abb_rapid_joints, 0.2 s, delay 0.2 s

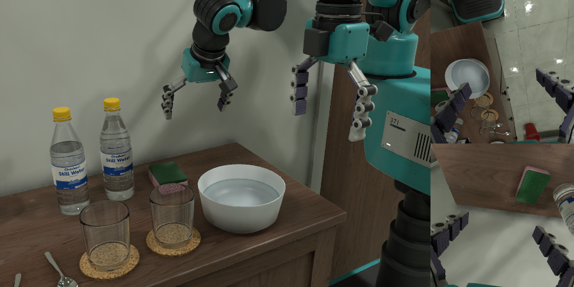R joints -9 44 132 -26 97 103, 601 -204 164, -5 -45 -89, 99 -11 0, 116. L joints -5 24 125 0 90 5, 546 136 236, 0 0 -100, 0 100 0, 116. Torso joints 212. Camera 1018 601 484, -46 -79 -40, -86 50 1
T_ROB_R: MoveAbsJ [-8.8,43.8,132.3,-26.2,96.6,103.4], vmax, fine, tool0;
T_ROB_R: g_MoveTo 115.5;
T_ROB_L: MoveAbsJ [-4.7,24.4,124.9,0.0,89.9,4.7], vmax, fine, tool0;
T_ROB_L: g_MoveTo 116.0;
Set_torso [211.6];

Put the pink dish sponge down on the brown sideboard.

Stop;
